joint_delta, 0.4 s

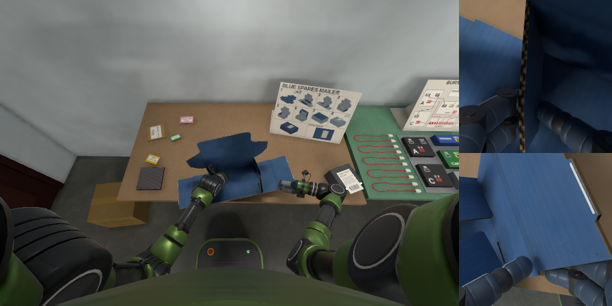R joints 41 -4 77 74 -106 60, 416 -257 889, 32 57 -75, -15 -76 -64, 10, tips 0 -11 139, 12 16 143, -12 15 143. L joints -27 -10 91 4 -41 137, 457 79 850, 29 27 -92, 52 -85 -9, 0, tips 0 8 144, 12 -6 147, -12 -5 146. Torso joints 781. Base. Head 0 60. Camera 99 -1 1770, 50 0 -87, 0 -100 0

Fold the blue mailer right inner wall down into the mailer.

R500503500495497500490t500513497i500484497m500487498 L501501498503499497501t500481490i500520489m500518490 B500500500
